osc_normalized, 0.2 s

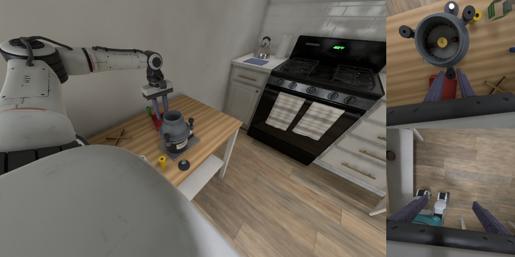R 313 -203 355, 0 0 -100, 0 -100 0, 128. L 402 552 171, 0 1 -100, -100 9 0, 35. Base. Head 45 42. Camera 129 59 565, 53 52 -67, 71 -71 0

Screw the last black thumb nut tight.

[0.000, 0.000, 0.000, 0.000, 0.000, 0.000, -1.00, 0.000, 0.000, 0.000, 0.001, -0.001, 0.635, 0.45, 0.000, 0.000, 0.000, 0.000, 0.000]
